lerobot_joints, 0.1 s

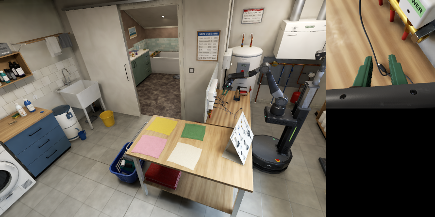R joints 5 41 64 37 66 -83, 678 20 175, 25 54 -81, 91 -42 0, 27. Torso joints 456. Base. Camera 601 1948 1252, 37 -74 -56, -92 -39 -9
{"j1.pos": 4.9, "j2.pos": 40.8, "j3.pos": 64.0, "j4.pos": 37.5, "j5.pos": 66.4, "j6.pos": -82.8, "grip.pos": 24, "t1.pos": 455.6, "forward.pos": 0.0, "left.pos": 0.0, "turn_left.pos": 0.0}

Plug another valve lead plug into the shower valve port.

{"j1.pos": 8.2, "j2.pos": 48.4, "j3.pos": 55.4, "j4.pos": 37.1, "j5.pos": 79.2, "j6.pos": -98.5, "grip.pos": 24, "t1.pos": 455.6, "forward.pos": -0.1, "left.pos": -0.1, "turn_left.pos": 0.0}
